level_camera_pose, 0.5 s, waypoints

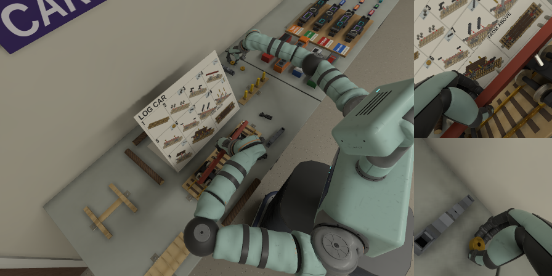R 104 848 949, 0 100 0, -76 0 66, 18, tips 13 24 104, 20 55 105, 6 54 105. L 35 788 384, -4 100 2, 76 5 -65, 0, tips 14 -35 102, 19 -50 104, 5 -45 103. Base. Camera 1711, -4 87 49, 100 4 0
R526712487500600500424500566018t500500500i500500500m500500500 L509697346496600502576505435000t500500500i500500500m500500500 B500500500

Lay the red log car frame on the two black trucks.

R526712487500600500425500566003t501509497i499495499m500495498 L509693346t500495499i500505499m500501500
